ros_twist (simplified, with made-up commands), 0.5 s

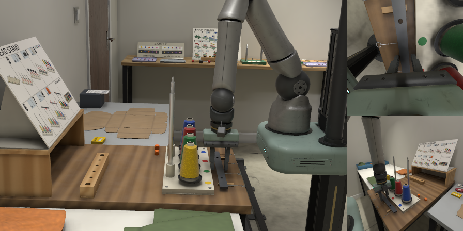R 296 159 820, -1 0 -100, 100 -1 -1, 33. Camera 442 1478 1353, 1 -96 -27, -100 -1 2

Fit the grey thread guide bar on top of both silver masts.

twist: {linear: {x: 0.000, y: 0.000, z: -0.004}, angular: {x: 0.00, y: 0.00, z: 0.00}}
gripper: {position: 0.014}
